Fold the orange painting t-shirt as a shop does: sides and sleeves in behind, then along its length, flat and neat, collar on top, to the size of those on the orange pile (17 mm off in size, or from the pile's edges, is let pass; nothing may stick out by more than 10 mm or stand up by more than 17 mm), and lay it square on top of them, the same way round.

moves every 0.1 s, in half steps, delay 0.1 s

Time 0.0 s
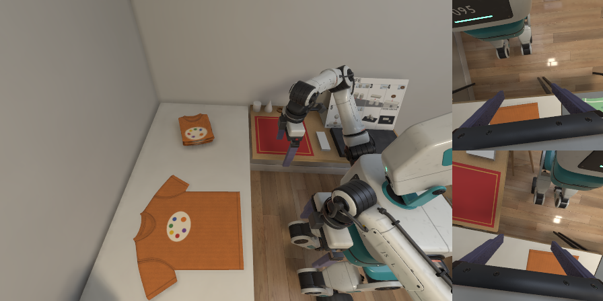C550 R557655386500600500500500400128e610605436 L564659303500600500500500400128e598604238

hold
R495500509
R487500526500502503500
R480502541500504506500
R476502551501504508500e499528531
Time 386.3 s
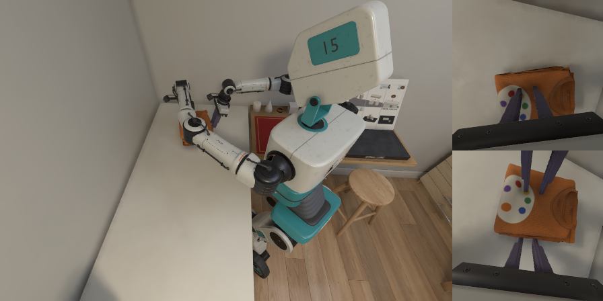C550 R483706479468595501476491597025e579643486 L449702470498600507475493597030e472634393

R491500498
hold
hold
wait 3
R507500504 L500492500
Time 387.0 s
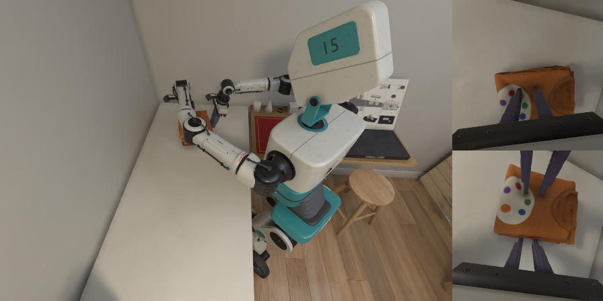C550 R482706479468595501476491597025e578643485 L449702470498600507475493597030e472634393

R519498506 L500484500
R526496507 L500476500
R527494505 L500470500
R526488501 L501466499
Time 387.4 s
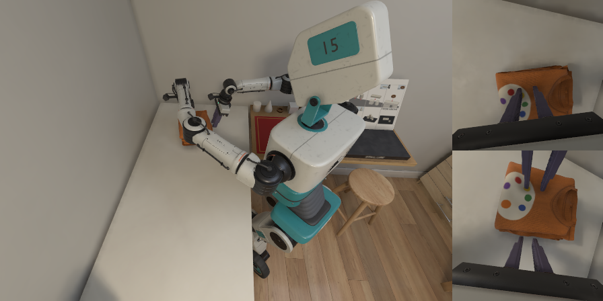C550 R486706480468595501477491597025e583642489 L449698470498600507475493597030e472632393

R522480496 L501462496
R519466490 L501458490499500501500
R519454485 L503456484497500503500
R519446479 L504458480497500503500
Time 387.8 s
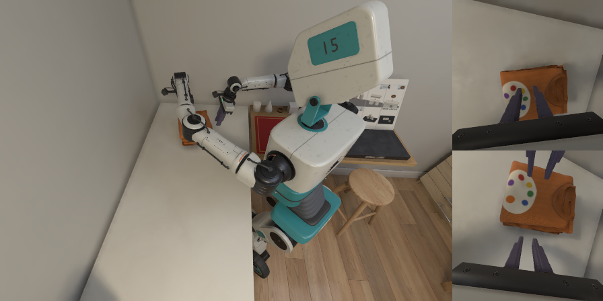C550 R490701479468595501477491597025e586640491 L449690469498600507475493597030e471629392

R518442476499500499511 L506458476497500503510e490470481
R515444474 L506460476497500503500
R515448474500500500522 L505464473497500503520
R515454471 L508468470497500503500
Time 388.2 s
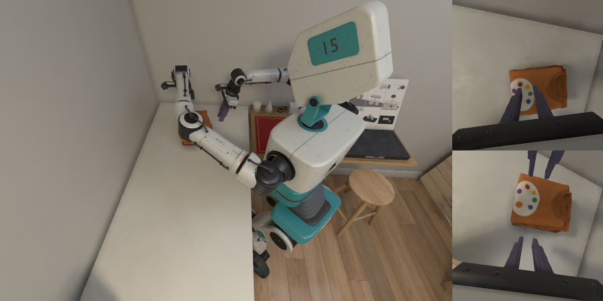C550 R494689474468595501477491597025e588634492 L451681464495600505475494597030e469623388

R515456468500500500519 L508470467497500503527
R515460468 L509472465497500503500
R514462467499500499511 L512476465496500502510
R511466467 L511480464496500502500
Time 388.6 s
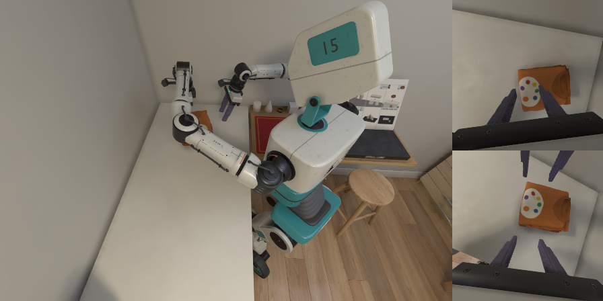C550 R498679467467594501477491597058e589629492 L453674457492600503476495597060e466619381

R509470468499500501511 L509484465499500501510
R507474471 L509488468499500501500
R505478473 L508490473497500503500
R504484477 L506492478
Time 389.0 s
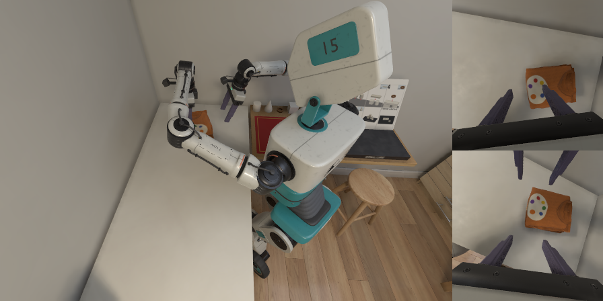C550 R500671460467594500477491597080e588624491 L455670448490599502476496597080e463617373

R503488484 L505494483e496490483
R502492491 L504498490
hold
hold
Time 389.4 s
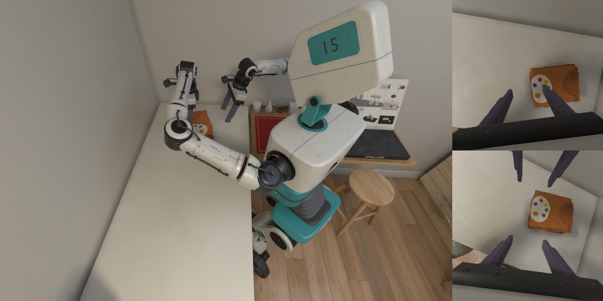C550 R501669457467594500477491597080e588623490 L456669445489599501476496597080e463615371

hold
hold
hold
hold
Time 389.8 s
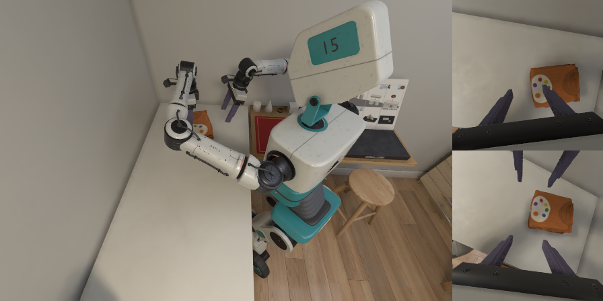C550 R501669457467594500477492597080e588623490 L456669445490599501476496597080e463616371

hold
hold
hold
hold
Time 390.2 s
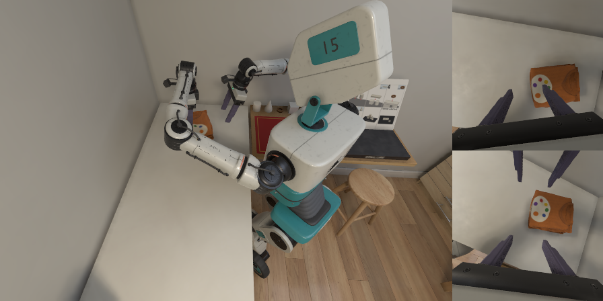C550 R501669457467594500477492597080e588623490 L456669445490599501476496597080e463616371

done
